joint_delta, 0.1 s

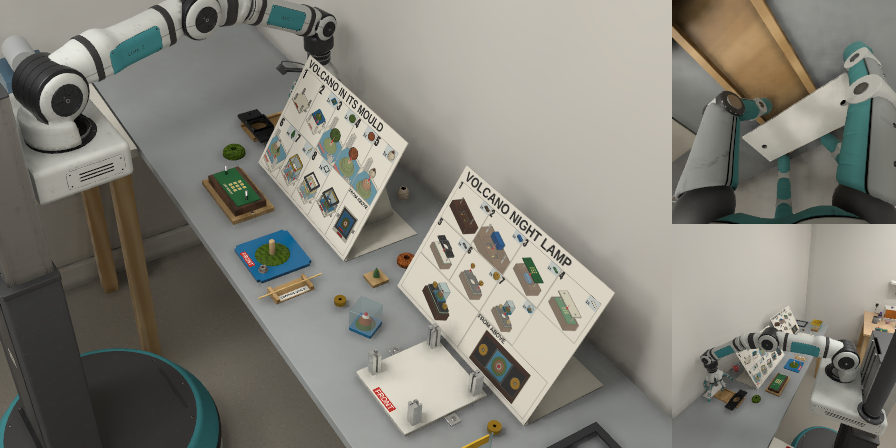R joints -10 77 42 0 61 14, 777 133 880, 0 0 -100, 100 -7 0, 87, tips 0 -36 147, 96 -31 141, 35 48 147, -35 48 147, -95 -31 141. Torso joints 785. Base. Camera -339 -1595 2196, 43 64 -64, 83 -56 0

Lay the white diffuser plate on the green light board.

R500498503500499500501t500500500i500500500m500500500r500500500l500500500 B500500500
